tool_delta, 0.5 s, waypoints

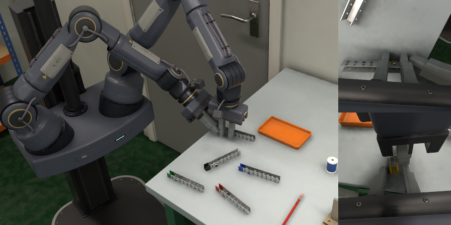R 48 928 1106, 63 67 -39, -53 0 -85, 26. L 72 928 1071, -8 100 5, -85 -9 52, 18. Camera 945, -7 61 79, 99 12 0

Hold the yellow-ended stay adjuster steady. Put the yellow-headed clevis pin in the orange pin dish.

R500500500500500500474 L499500501500500499500
